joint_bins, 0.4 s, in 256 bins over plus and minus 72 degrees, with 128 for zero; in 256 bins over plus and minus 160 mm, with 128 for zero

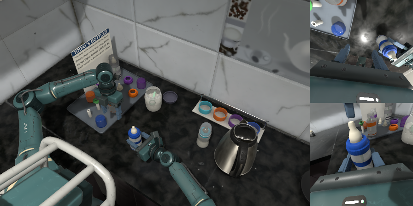R joints 67 7 -89 81 126 -19 119, 435 232 69, 0 96 -26, 100 1 0, 52. L joints 97 68 -84 99 103 -104 -134, 420 349 153, -12 -10 -99, 22 -97 8, 66. Torso joints 355. Base. Camera 88 -248 998, 45 45 -77, 69 -72 -2

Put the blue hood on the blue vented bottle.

128 128 128 128 128 128 128 106 118 137 124 110 126 131 137 154 128 128 128 128
